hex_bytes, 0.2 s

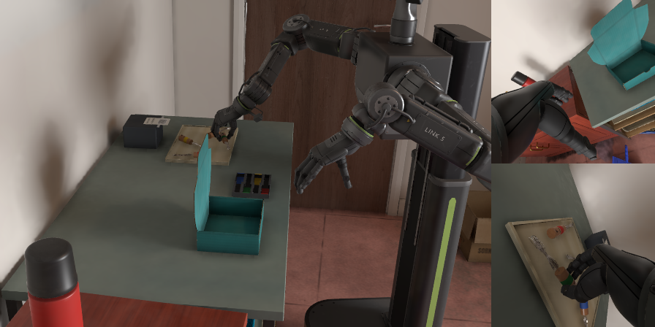R -54 738 1813, -6 94 34, -98 0 -18, 16, tips 13 24 104, 20 52 106, 6 53 105, -8 34 48, -18 34 43. L 168 533 1068, 0 100 0, 100 0 8, 81, tips 13 10 103, 18 -89 104, 3 -90 105, -11 -90 102, -24 -88 86. Base. Camera 787, 1 42 91, 100 -2 0

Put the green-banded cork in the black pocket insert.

92180A74F6E781B4FDFD5800800800800800800800800800800800800800800800800800800800800800000800800800800800800800800800800800800800800800800800800
